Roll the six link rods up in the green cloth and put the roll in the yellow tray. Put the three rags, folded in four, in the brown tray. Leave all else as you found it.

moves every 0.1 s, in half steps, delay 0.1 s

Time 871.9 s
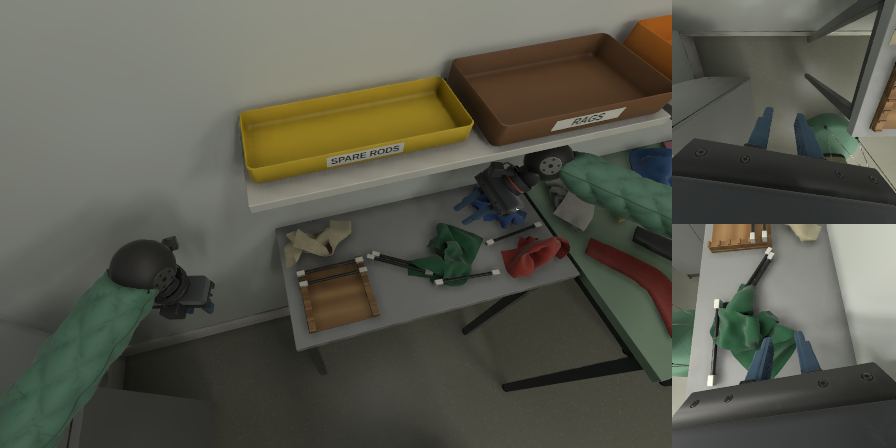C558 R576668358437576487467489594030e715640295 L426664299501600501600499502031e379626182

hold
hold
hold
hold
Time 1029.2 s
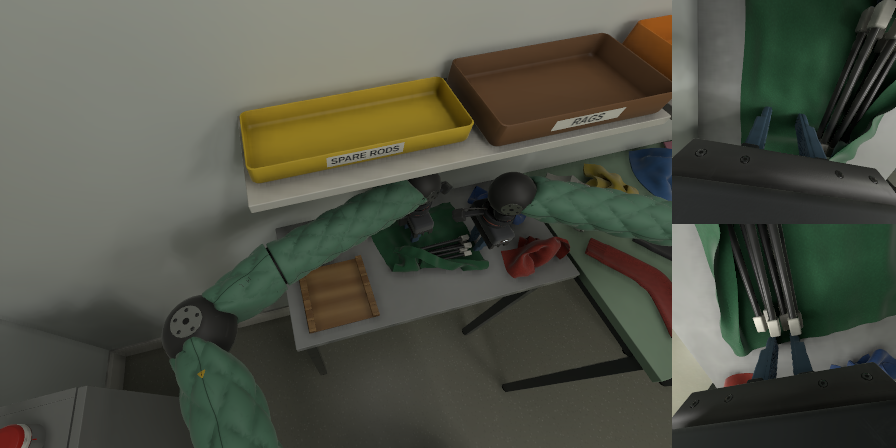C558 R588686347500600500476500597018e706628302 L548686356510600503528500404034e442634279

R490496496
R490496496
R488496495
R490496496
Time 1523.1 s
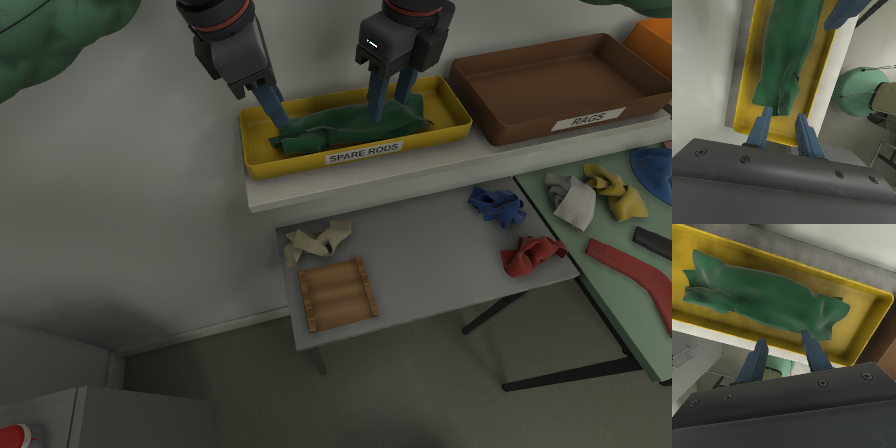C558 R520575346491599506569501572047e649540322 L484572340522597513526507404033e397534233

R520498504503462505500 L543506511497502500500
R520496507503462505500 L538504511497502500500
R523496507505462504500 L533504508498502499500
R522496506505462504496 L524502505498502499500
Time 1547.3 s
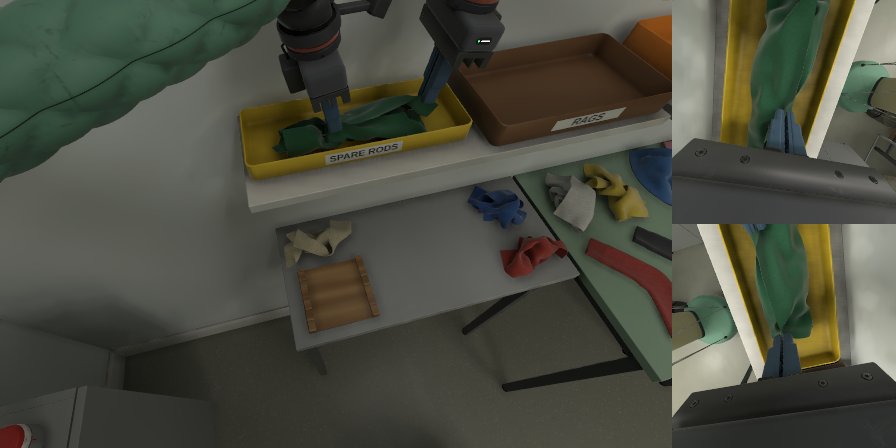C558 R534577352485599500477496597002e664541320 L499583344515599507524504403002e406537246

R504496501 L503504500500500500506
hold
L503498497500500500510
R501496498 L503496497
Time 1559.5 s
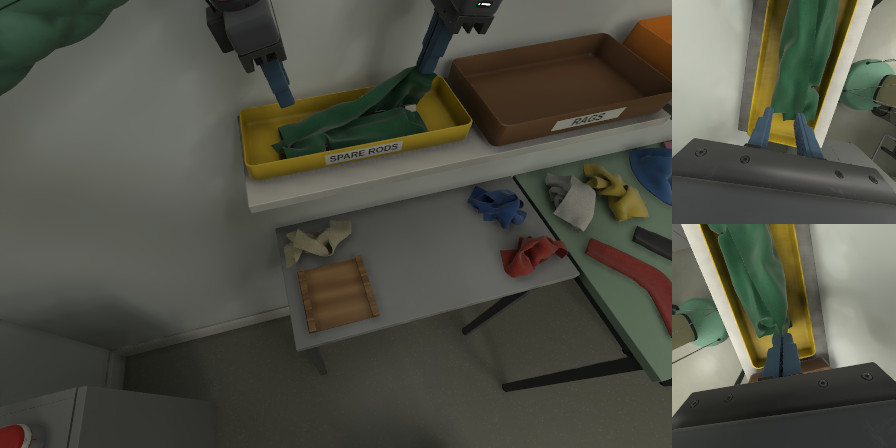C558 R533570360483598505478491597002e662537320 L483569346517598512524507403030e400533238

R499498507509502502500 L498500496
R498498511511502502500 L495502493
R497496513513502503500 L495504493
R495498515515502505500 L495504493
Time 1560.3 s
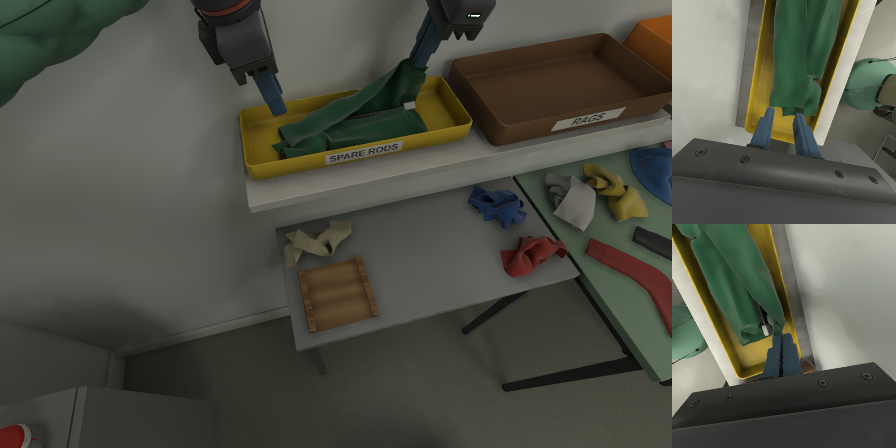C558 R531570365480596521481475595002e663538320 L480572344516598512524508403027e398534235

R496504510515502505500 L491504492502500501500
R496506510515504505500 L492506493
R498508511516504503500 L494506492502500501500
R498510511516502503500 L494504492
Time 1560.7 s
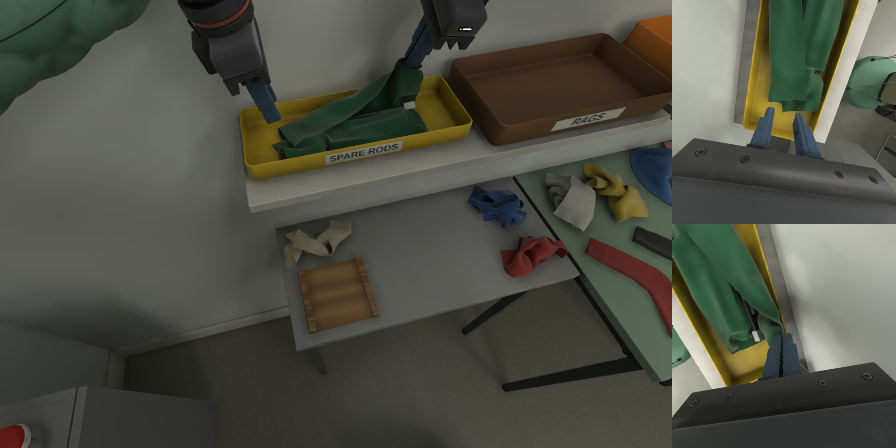C558 R530572369478592533484463592002e664539320 L477574342515598513524509403027e396535232

R498510511515502505500e494508500 L494504492502500501500
R498508509515502505500 L495504493
R498506506515502505500 L497502495
R499506504511502502500 L497502495
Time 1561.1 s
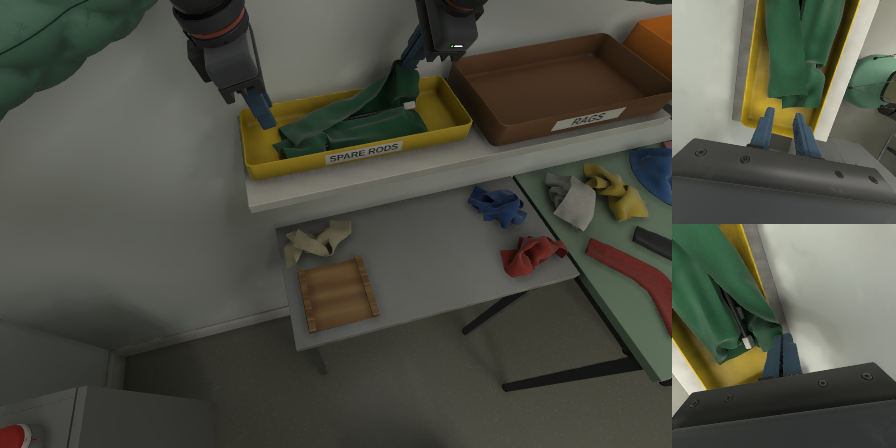C558 R529575371476587543487453588002e665540319 L476575342515598514524510403027e395535230

R500504503509502502500 L498500496502500501500
R502500501
hold
hold
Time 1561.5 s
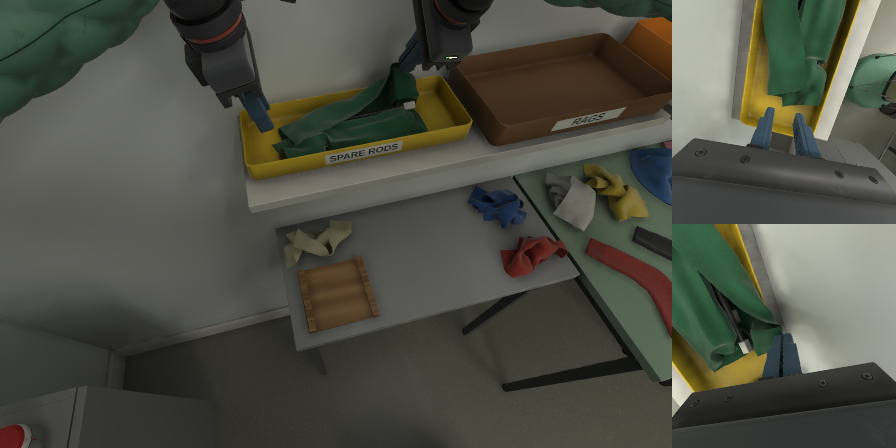C558 R528576372476585546488450586002e665540319 L475576341515598514524511404027e395535230

hold
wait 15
R503502500503500500500
R502506501504500501500
R500508503507500501500 L503498497
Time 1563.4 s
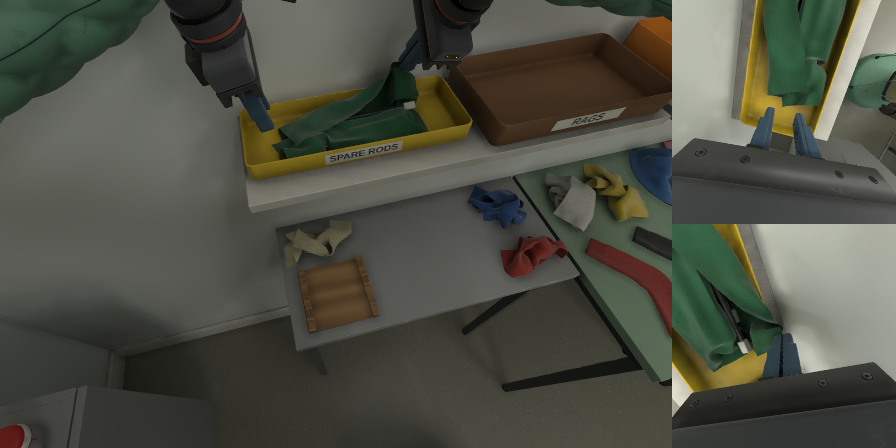C558 R528576372476585547488449585002e665541319 L475576341515598514524511404027e395535230

R500508506509500502500
R502506504509502502500
R502504501506502502506
R501500498
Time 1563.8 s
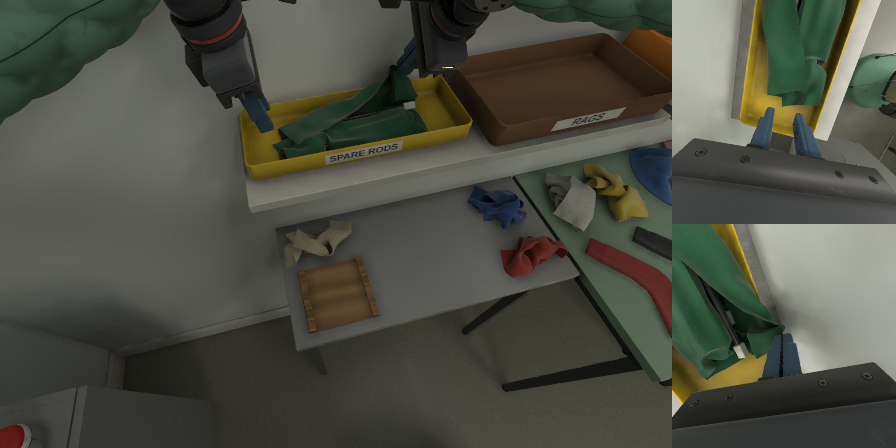C558 R528578373475582552489445583002e666542319 L475576341515598514524511404027e395535230

hold
hold
R504498498500500500507
hold
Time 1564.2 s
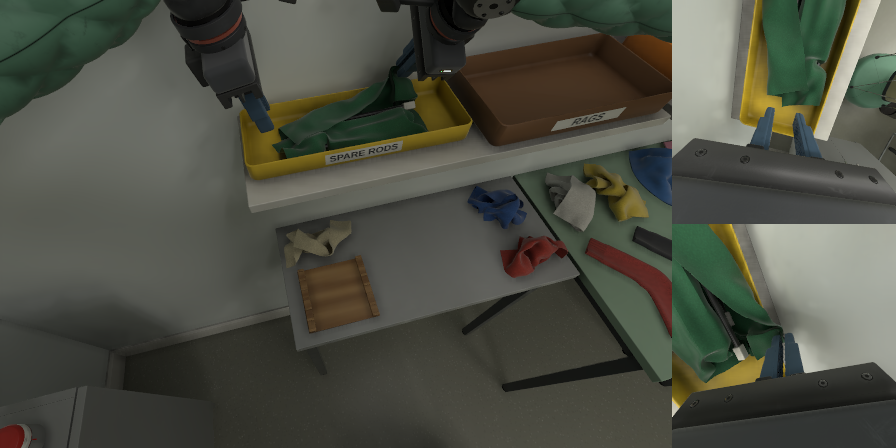C558 R528578373475582552489444582005e666543319 L475576341515598514524511404027e395535230

hold
hold
R503494497
R503490497
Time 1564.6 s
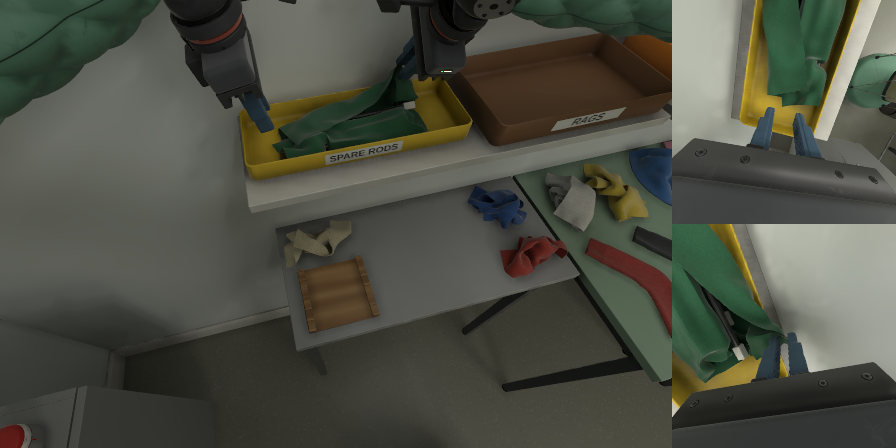C558 R528579373475582552489444582012e666543319 L475576341515598514524511404027e395535230

R505484497497500500504
R510478495494498500500
R514472493494498500506
R513468491493498499500
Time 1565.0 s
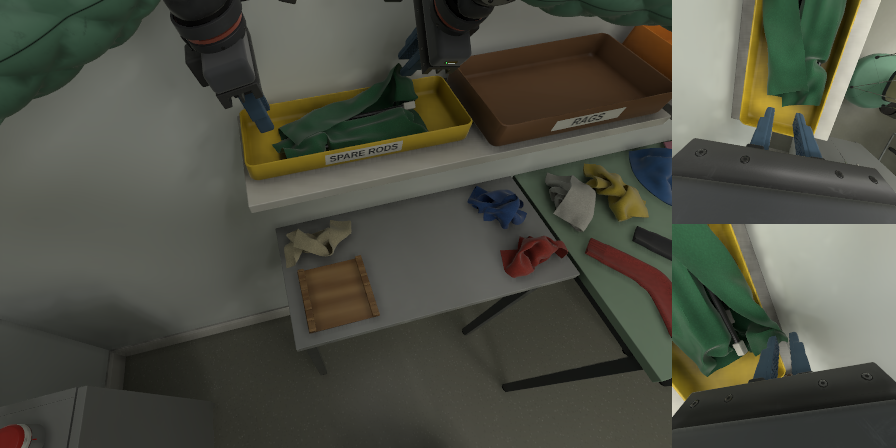C558 R529576373475583550489446584018e666542319 L475576341515598514524511404027e395535230

R513468491492498501500
R512474489490500499500
R510482488490500499500
R507490485489498498500
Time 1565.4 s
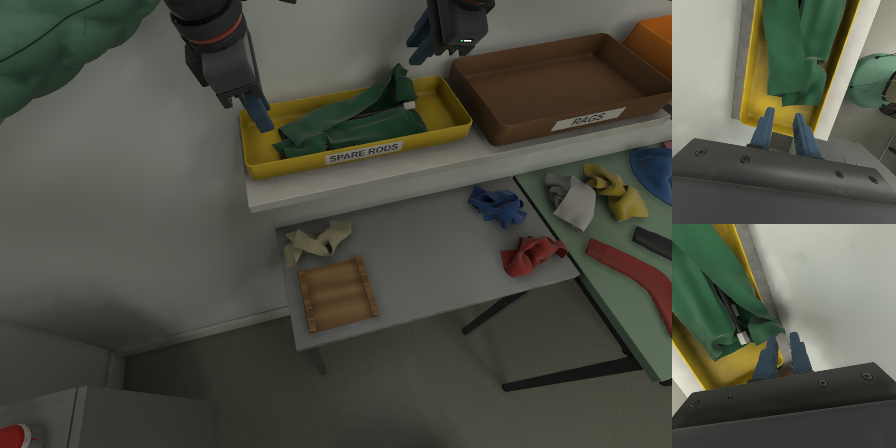C558 R531570371475586544488452587018e667539319 L475576341515598514524511404027e395535230

R506498484487498497503
R504502480484498497500
R503504476484496497500
R504506471481496497500
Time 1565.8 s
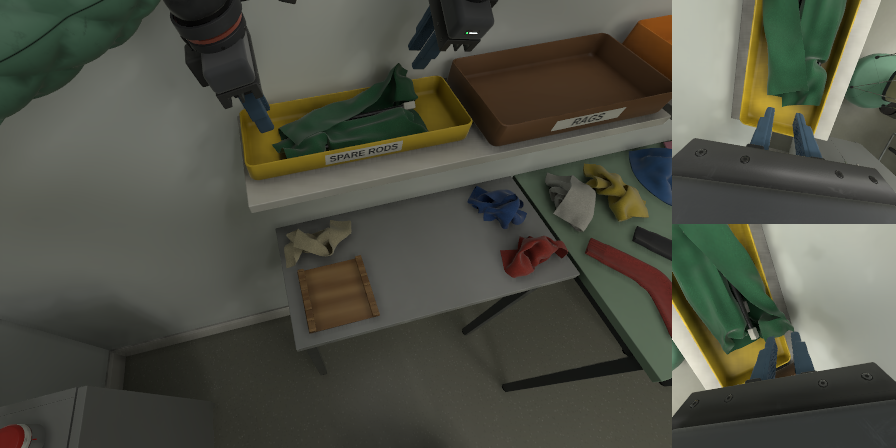C558 R531571367476591534485462591021e667539319 L475576341515598514524511404027e395535230

R503508469480496496500e483504504
R503508469478496494500
R501508469478496494503
R502508467480496496500
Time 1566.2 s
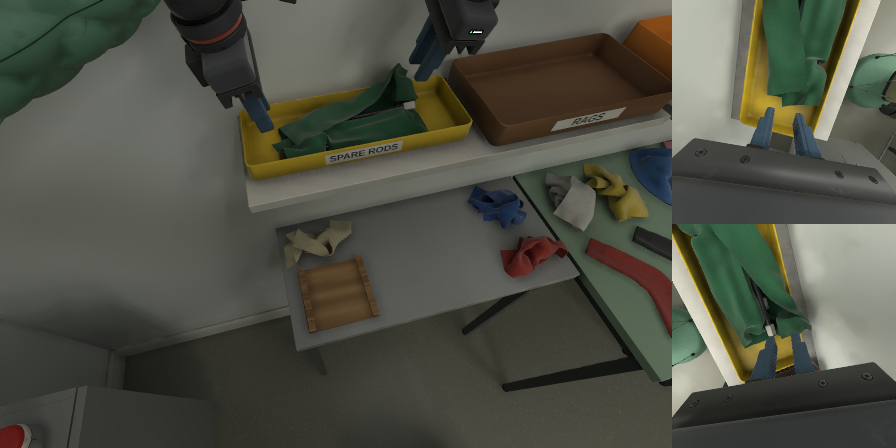C558 R531573361478596519481477596021e665539319 L475576341514598514524511404027e395535230

R502506470483496496504
R502506473483498496500
R503504476483498496500
R504504480487498497500
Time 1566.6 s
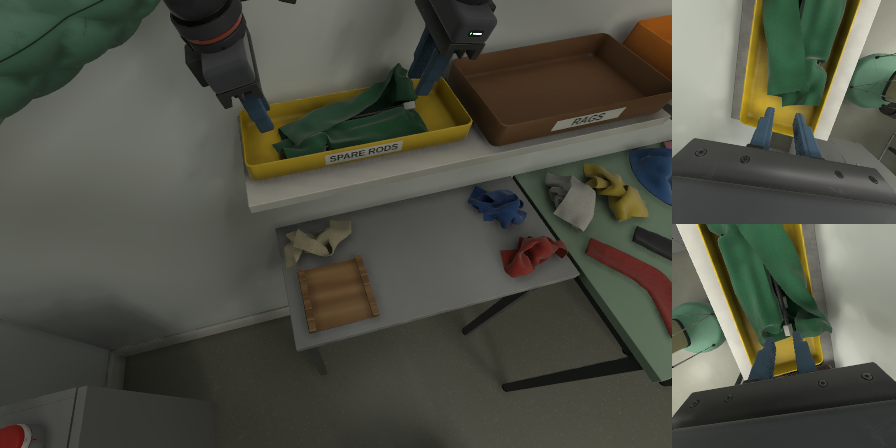C558 R531575356481598506479490597025e663540320 L475576341515598514524511404027e395535230

R503502484491498498500
R504500490
R502496494497500500500
hold
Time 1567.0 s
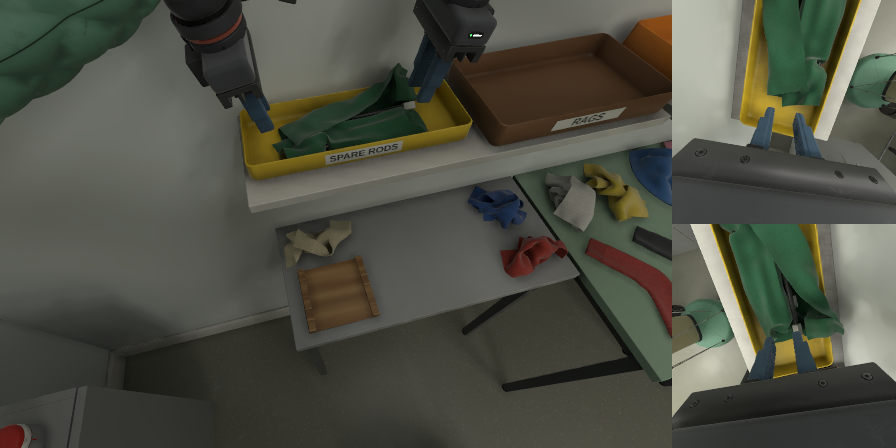C558 R531576354482598502478494597025e662541320 L475576341515598514524511404027e395535230

hold
L503504500497500500500e510518516
L503512500495500503500
L504520498493500505500
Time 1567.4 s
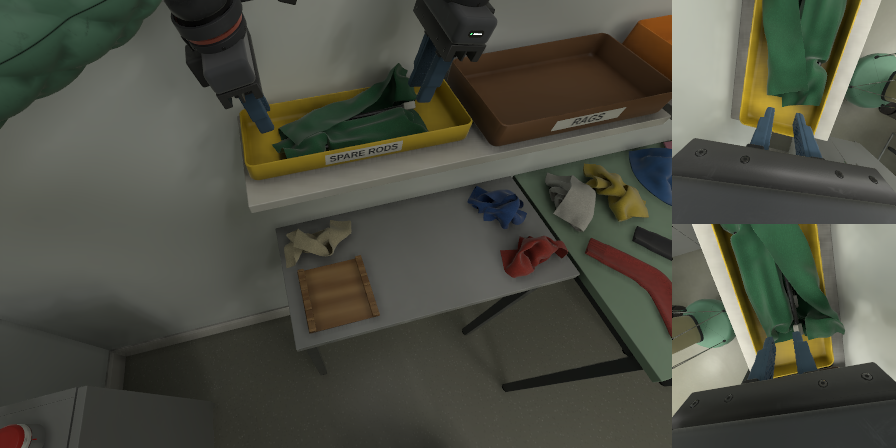C558 R531576354482598502478494597025e662541320 L475577341514598513524510403027e395536230

L506518500493500505500
L504524498492500506500
L504522498492502506500
L504522498493502505500
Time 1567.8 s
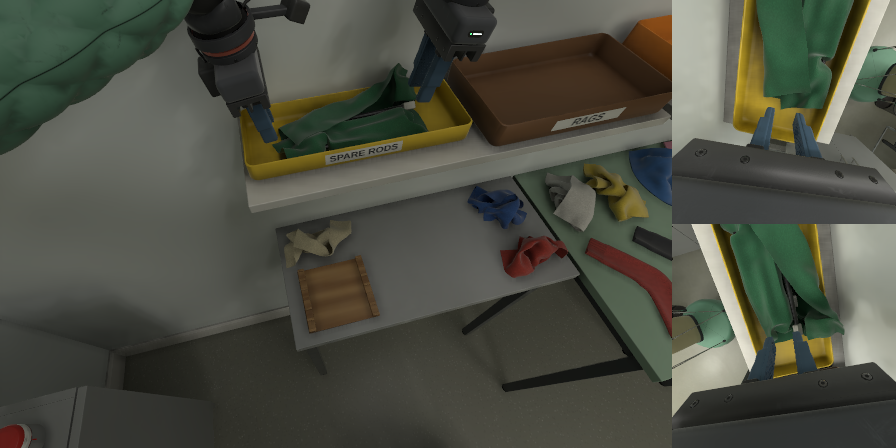C558 R531576354482598502478494597025e662542320 L475582342511599508524505403027e397538233

L503520500495500503500
L503518500495500503500
L504514498
L504514498499500502500
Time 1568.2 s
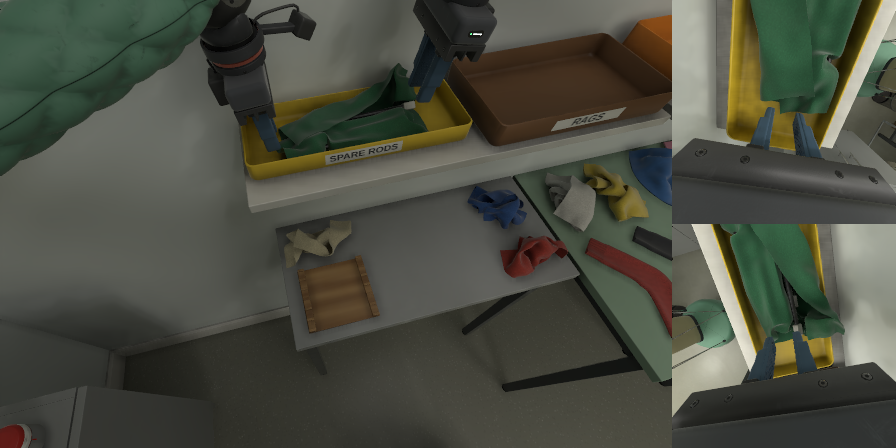C558 R531576354482598502478494597025e662542320 L475587342508600503523501403027e399540236

L504512498499500502500
L504510498
L504510498499500502500
L504508498
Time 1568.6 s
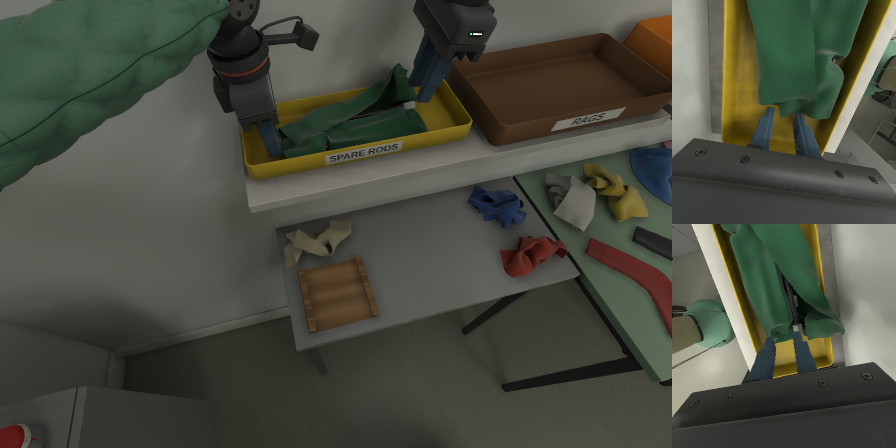C558 R531576354482598502478494597025e662542320 L476590342507600502523500403027e399541236

L504504498
L504502498
hold
hold
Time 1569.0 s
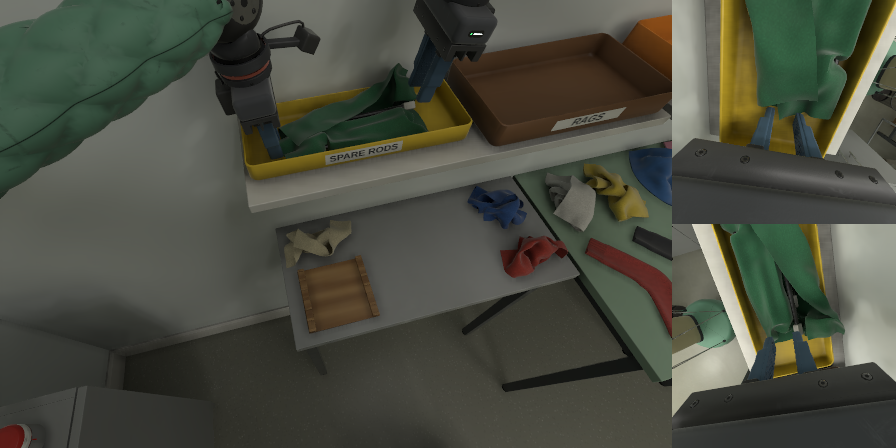C558 R531575354482598502478494597025e662542320 L476591342507600502523500403027e399541236

hold
hold
hold
hold
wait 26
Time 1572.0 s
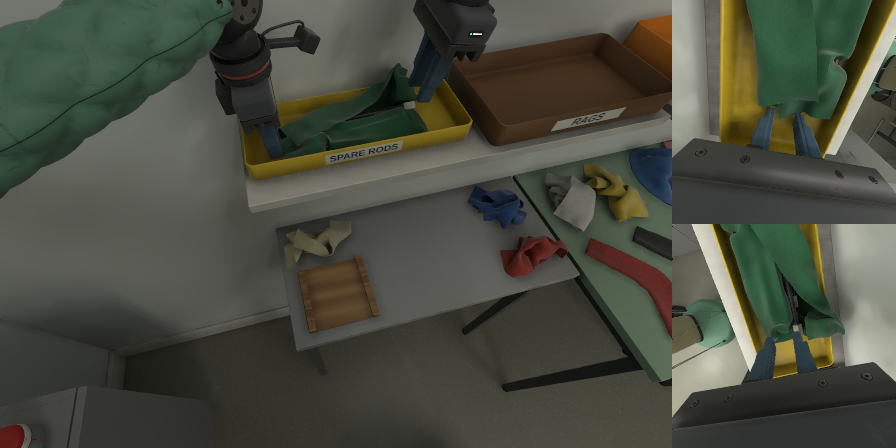C558 R531576354482598502478494597025e662542320 L476591342507600502523500403027e400541236

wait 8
L505500497500500500493
hold
hold
L504498495500500500497
hold
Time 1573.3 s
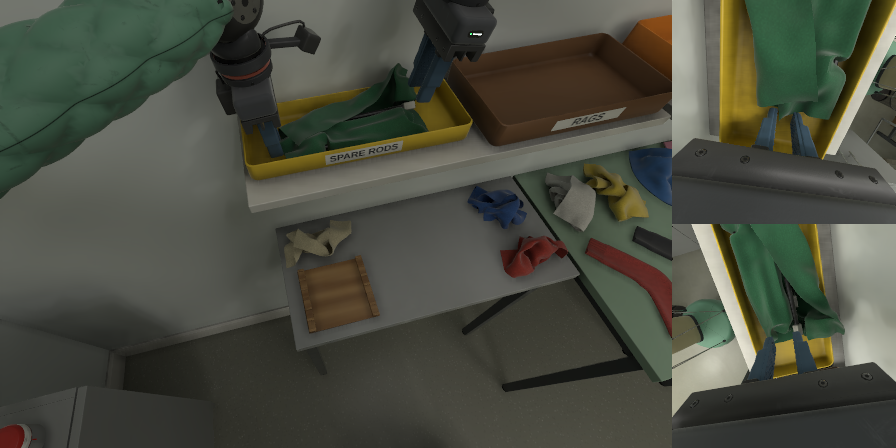C558 R531576354482598502478494597025e662542320 L476591342507600502523500403020e400541237

hold
L504498498502500501495
hold
hold
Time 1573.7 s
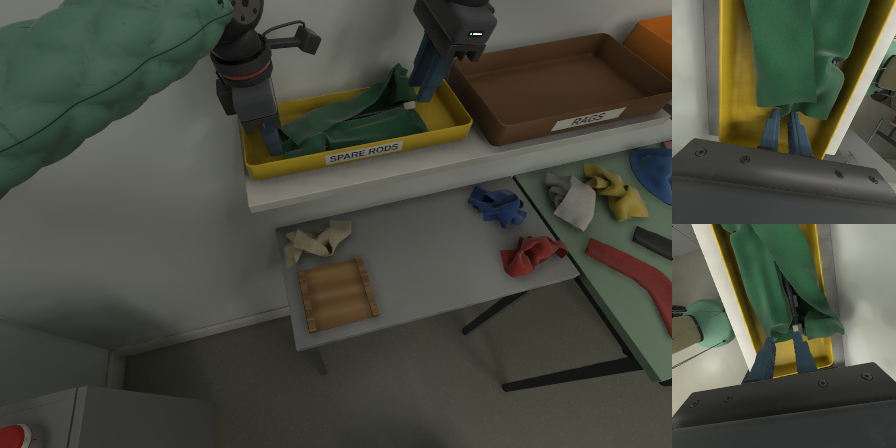C558 R531576354482598502478494597025e662542320 L476591342507600502523500403012e399541236

L501498498500500500496
hold
hold
L504498498500500500495
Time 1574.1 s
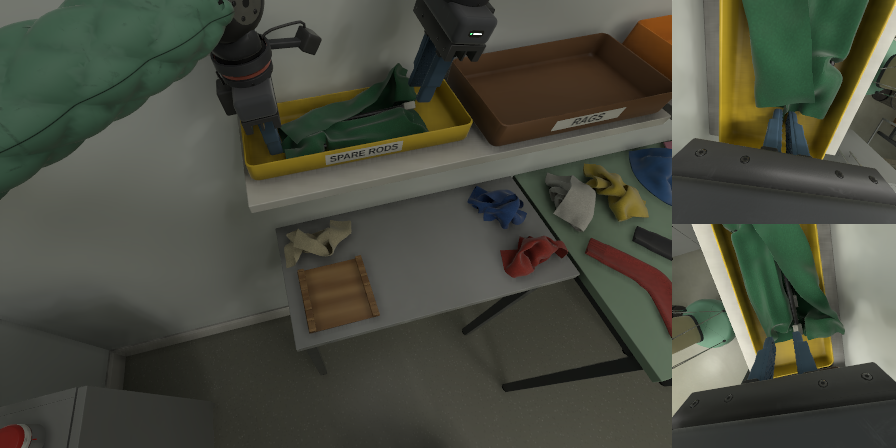C558 R531576354482598502478494597025e662542320 L476591342507600502523500403007e399541236

hold
hold
hold
hold
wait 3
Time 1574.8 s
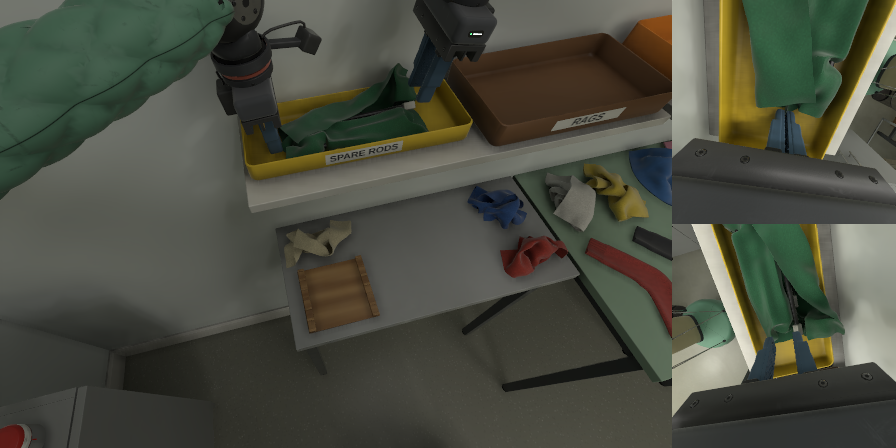C558 R531576354482598502478494597025e662542320 L476591342507600502523500403002e400541236

hold
L503494500
L503490500503500500500
L503484500506500500500e506496511
L503480500506500500500e505492510
L503478500506500500500
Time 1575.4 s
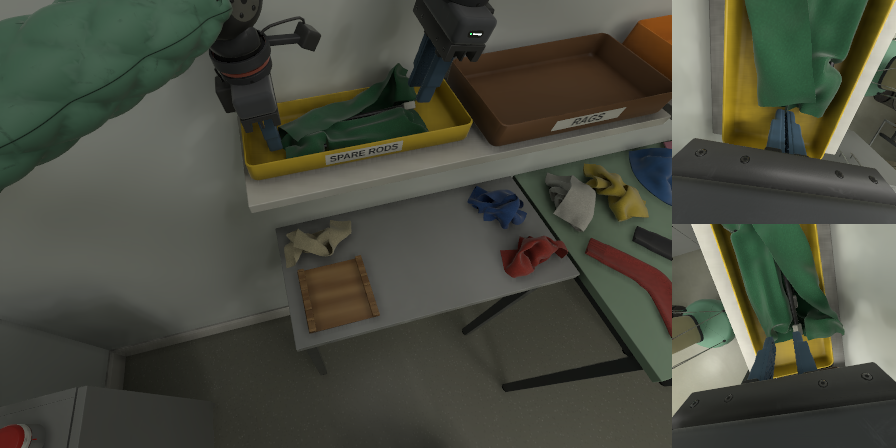C558 R531576354482598502478494597025e662542320 L476589342507600504523503403002e399539236

L504478501
L504480501504498501500
L504482501504498501500
L503486500506500500500
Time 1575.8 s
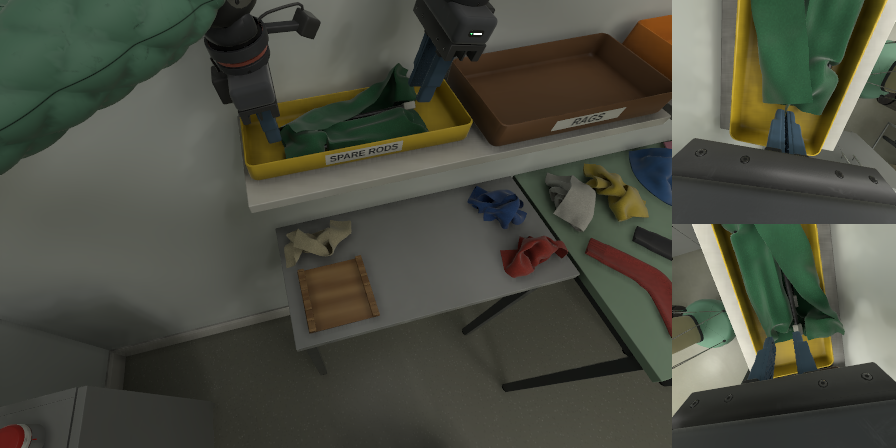C558 R531575354482598502478494597025e662542320 L476586343507599507524505403002e399538236

L503488500
hold
hold
hold
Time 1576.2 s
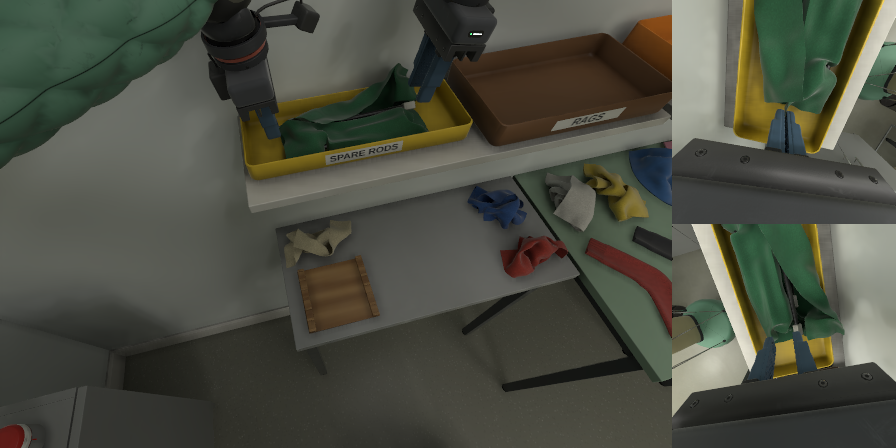C558 R531576354482598502478494597025e662542320 L476584343508599509523507403002e398538235

hold
hold
hold
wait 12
L503492497
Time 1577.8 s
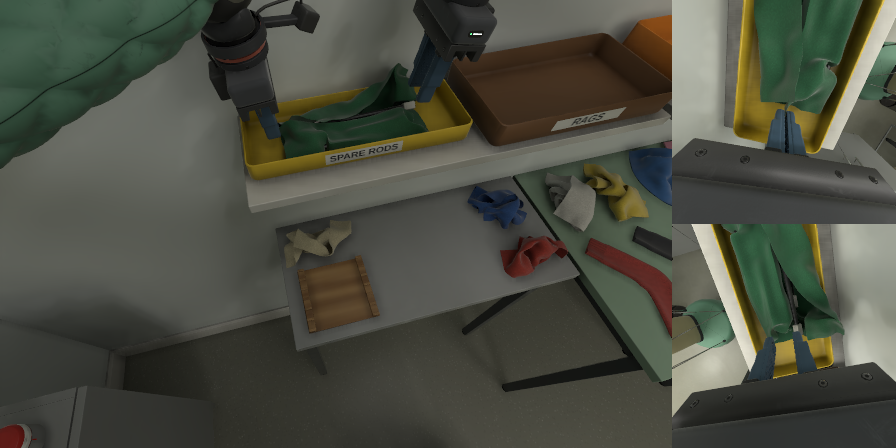C558 R531576354482598502478494597025e662542320 L476584343508599509523507403002e398538235

L505488497
L507486495
L508486494501500498500
L508482494
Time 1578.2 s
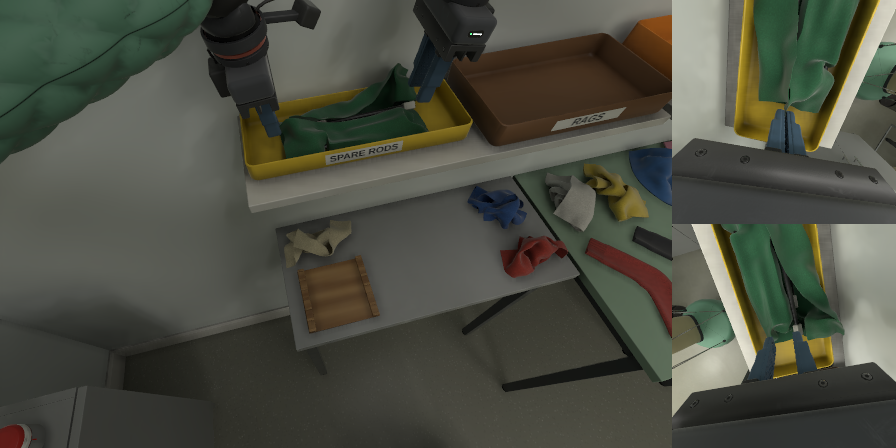C558 R531576354482598502478494597025e662542320 L477583343508599509523507403002e398538235

L508482494
L508482494501500498500
L508482494
L508482494500500497500
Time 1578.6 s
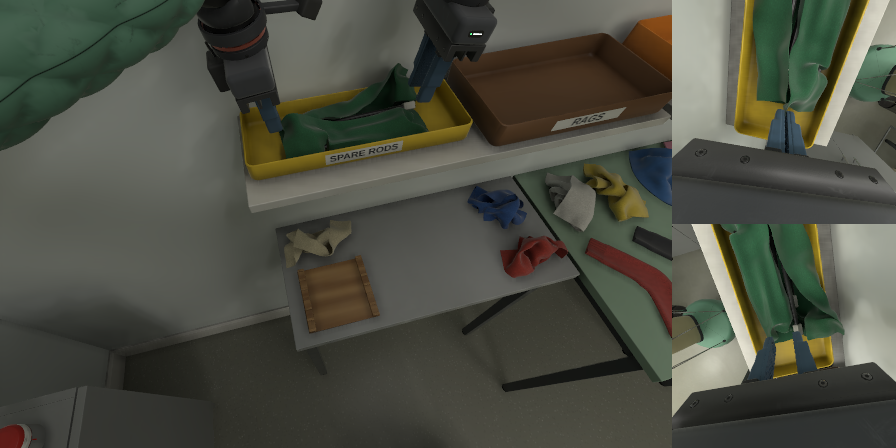C558 R531576354482598502478494597025e662542320 L478580342509599510524508403002e398537235

L508482494
L507484495
L507484495
L507486495
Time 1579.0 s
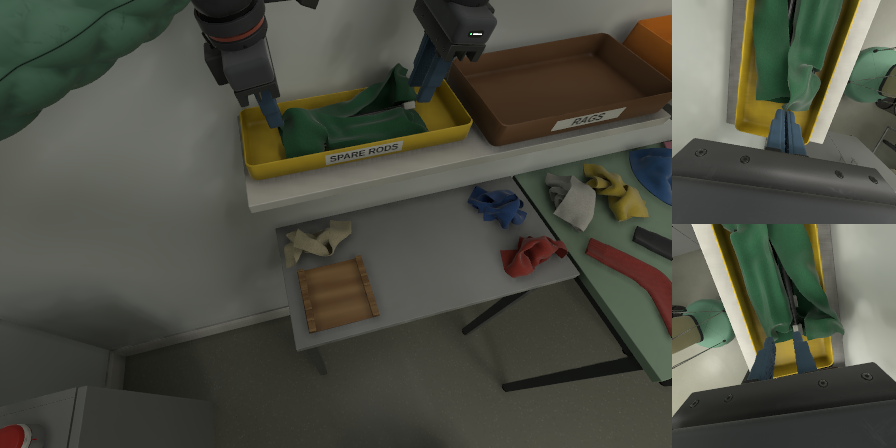C558 R531576354482598502478494597025e662542320 L479577341510599510524507403002e398536234

L507488495501500498500
hold
L503496497
hold
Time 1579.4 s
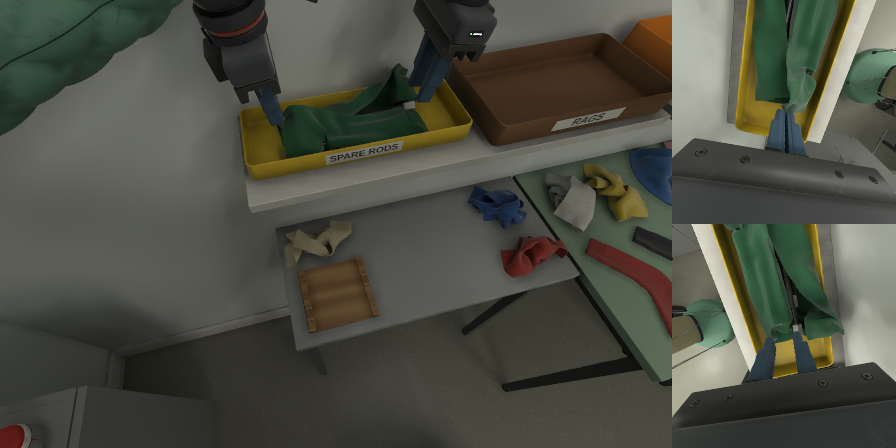C558 R531576354482598502478494597025e662542320 L479576341511599510524507403002e398536234

hold
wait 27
R497494500502500501500
R492490501
R486488501503500503500
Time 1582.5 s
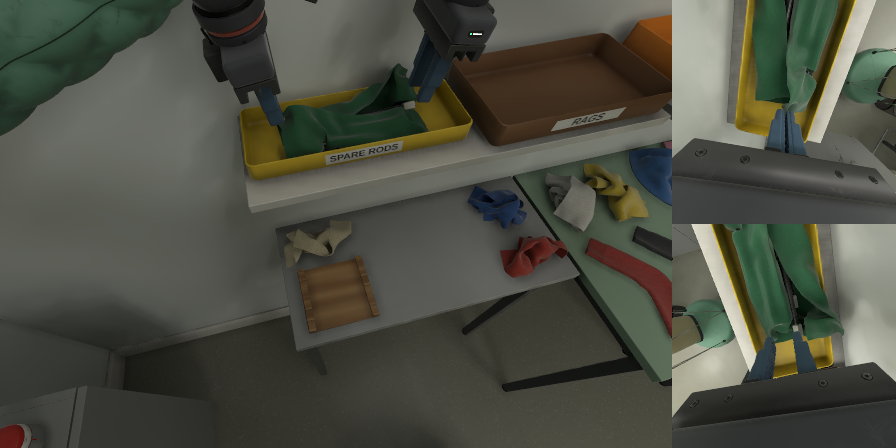C558 R531575354482598502478494597025e662542320 L479576341511599510524507403002e398536234

R482488503505500504500
R480488504506502502500
R482490503506502502500
R480494504507502504500
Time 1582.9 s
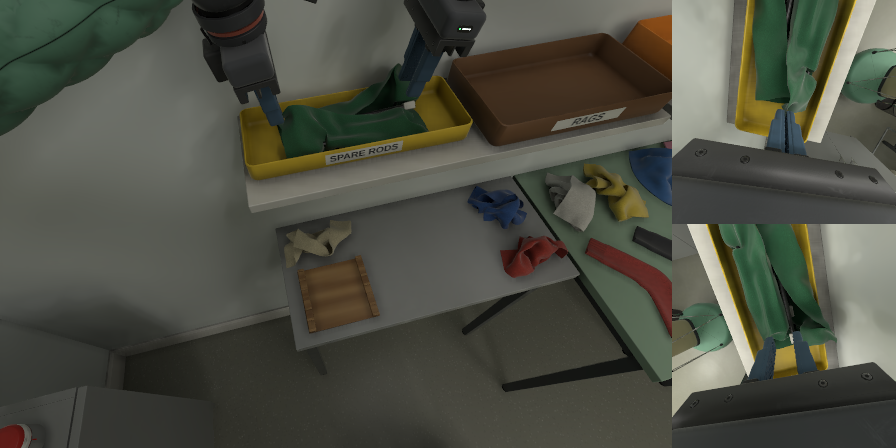C558 R526573355480598505479491597025e658541321 L479576341511599510524507403002e398536234

R478498504507500504500
R476502506507500504500
R474504509507502504500
R475504510507502504500
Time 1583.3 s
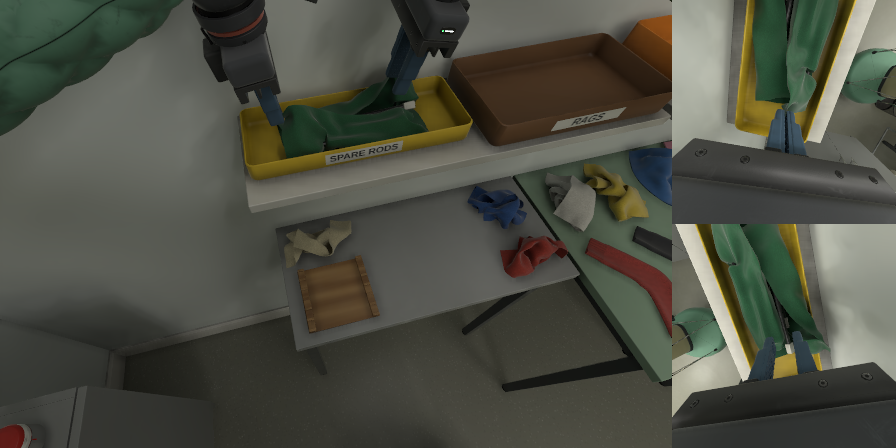C558 R522574357478597510479486597025e655541322 L479576341511599510524507403002e398536234

R477502509507502504500
R480502504507502504500
R487500502506502502500
R494498500
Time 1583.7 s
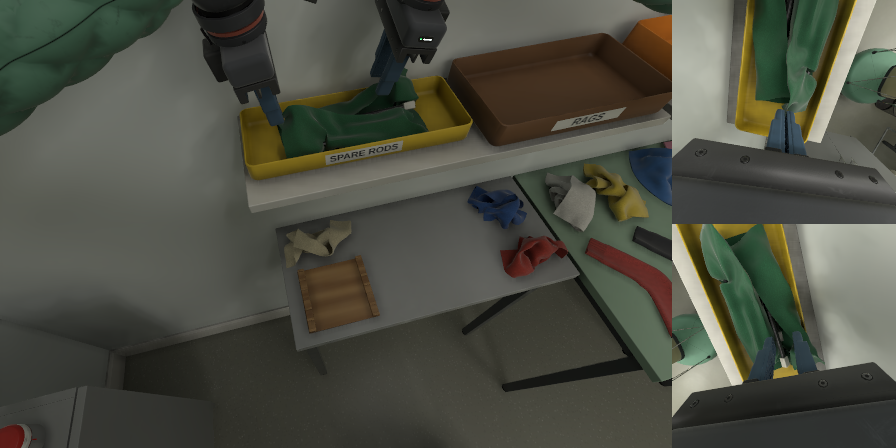C558 R516575359476596515482480596025e651542322 L479576341511599510524507403002e398536234

hold
hold
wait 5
R504498498502498501497
R506500500503490500500
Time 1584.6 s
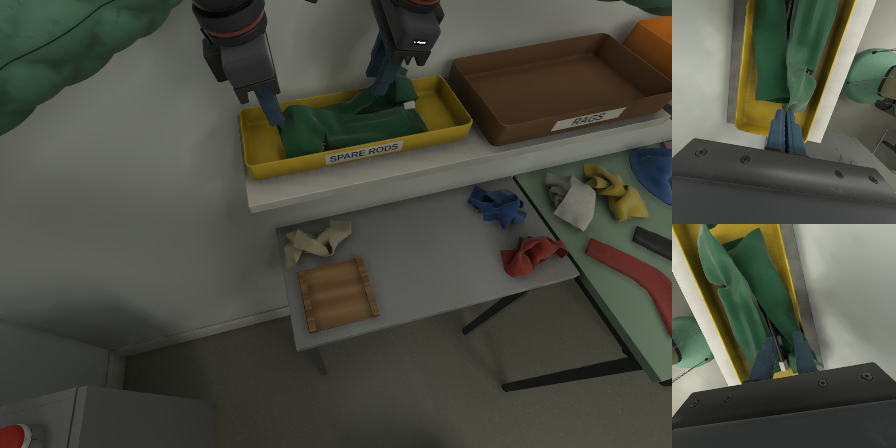C558 R515575359476596516482479596025e651542322 L479576341511599510524507403002e398536234

R509502502506482500500
R510502504507474498500
R511504502510470498500e500500500
R510506504511470496500
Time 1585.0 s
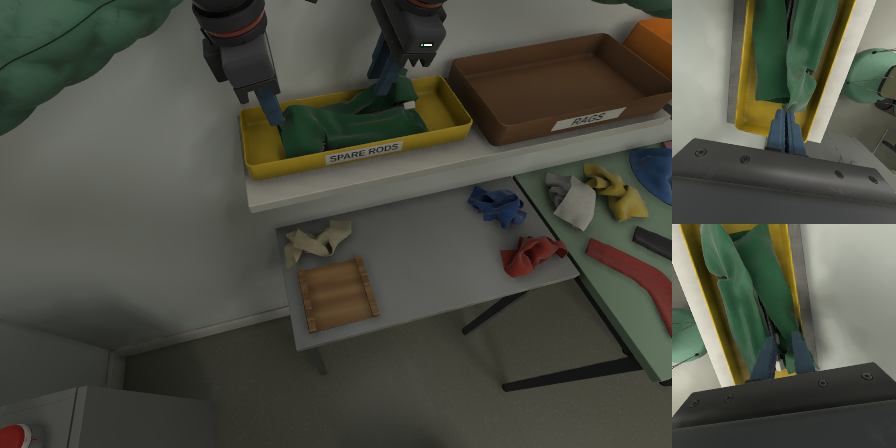C558 R516576360474595516468476592022e653542322 L479576341511599510524507403002e398536234

R510506504510472498500
R509508502507478498500
R506508502504484498500
R503510503
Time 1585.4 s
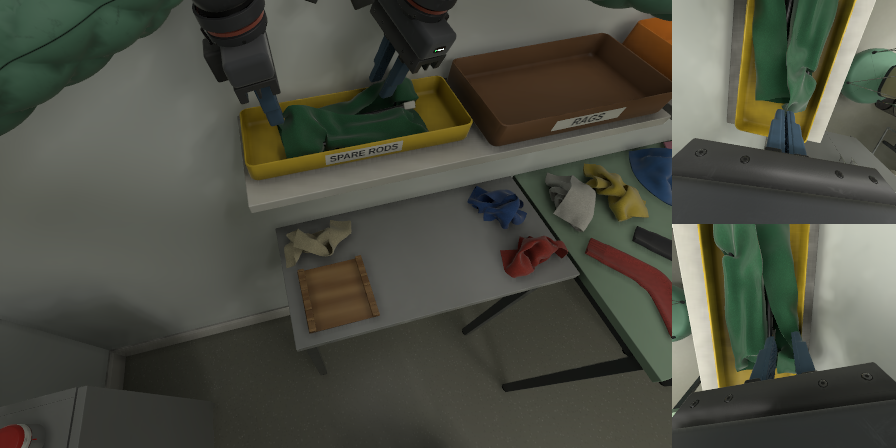C558 R518578361473595517452471583022e655542321 L479576341511599510524507403002e398536234

R500514503
R500516503
R499516502
R499512502
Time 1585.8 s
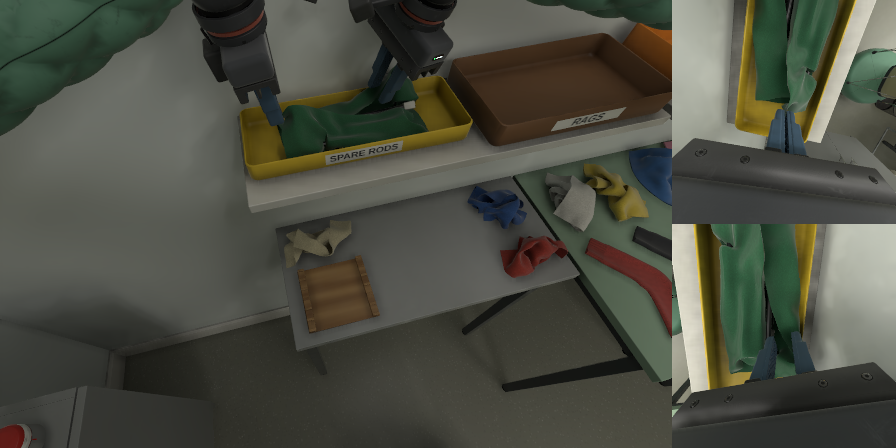C558 R517582362473595517450471581022e654544321 L479576341511599510524507403002e398536234

R500508500
R501504498
hold
hold
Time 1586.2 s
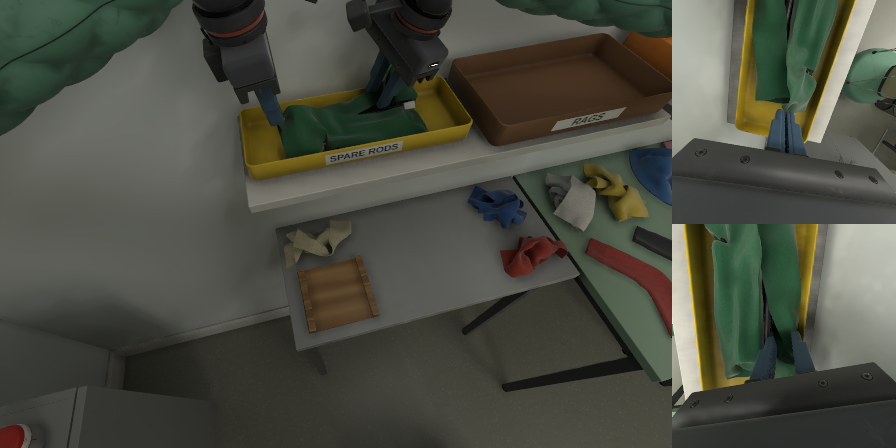C558 R517584363473595517450471581022e654545321 L479576341511599510524507403002e398536234

R503496497500500500493
hold
hold
hold
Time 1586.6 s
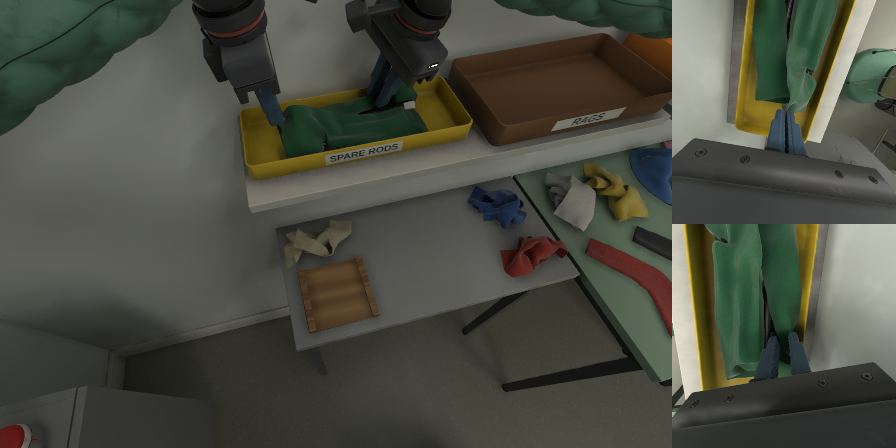C558 R517584362473595517450471581015e654545321 L479576341511599510524507403002e398536234

R504496498500500500494
hold
hold
hold
R501496498502500501495
